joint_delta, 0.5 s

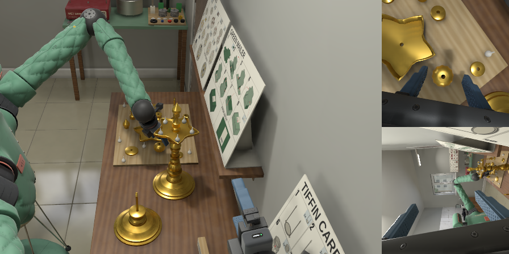R joints 128 79 -98 62 0 98 -160, 624 -751 533, 15 99 7, 17 4 -99, 110. L joints 122 27 -119 119 85 -76 -63, 697 41 77, 38 20 -90, 46 -89 0, 67. Torso joints 465. Camera 337 -1176 1087, 31 74 -59, 94 -34 5

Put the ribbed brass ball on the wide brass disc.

L477496482504470519526500
